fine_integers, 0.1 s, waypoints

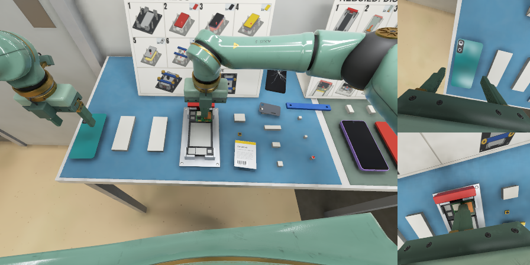R 488 -61 861, 0 0 -100, -13 -99 0, 0. L 464 299 903, 1 0 -100, -13 -99 0, 82. Base. Camera 146 -7 1325, 51 -5 -86, -11 -99 0
48752,-6141,86076,-31302,2053,74,0,46398,29937,90342,31306,-2100,92,8236,0,0,0

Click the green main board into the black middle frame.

48446,-5587,86026,-31327,2017,-12,0,46403,29949,90336,31312,-2165,-24,8149,1,0,1
